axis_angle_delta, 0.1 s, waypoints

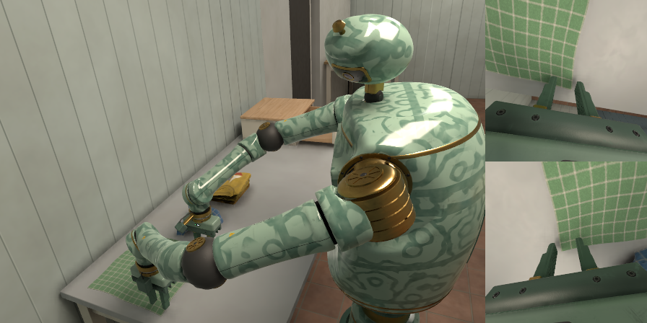R 549 -71 808, 3 0 -100, 99 -16 3, 34. L 588 167 810, 3 -1 -100, -98 19 -3, 33. Base. Camera 95 775 1558, 30 -85 -43, -95 -28 -9

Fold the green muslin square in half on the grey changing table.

right position: 0.0 0.0 0.0; rotation: 1.00 0.00 -0.05 0.2
left position: -0.1 0.0 0.0; rotation: 0.11 0.98 0.15 0.3
base: 0.0 0.0 0.0
